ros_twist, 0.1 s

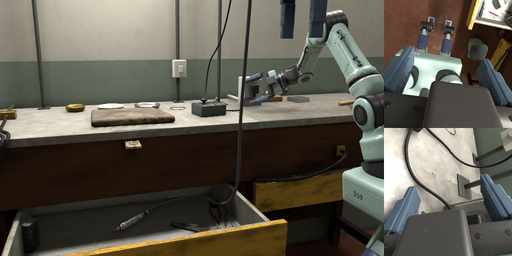R 65 -730 407, 81 -47 -36, 7 -54 84, 90. L 291 -59 624, 0 0 -100, 0 -100 0, 94. Camera 747 617 599, -29 -93 -23, -95 30 0

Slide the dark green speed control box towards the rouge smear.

right_twist: {linear: {x: 0.172, y: 0.036, z: -0.005}, angular: {x: 1.08, y: 0.13, z: 0.06}}
right_gripper: {position: 0.094}
left_twist: {linear: {x: 0.000, y: 0.000, z: 0.000}, angular: {x: 0.00, y: 0.00, z: 0.00}}
left_gripper: {position: 0.094}
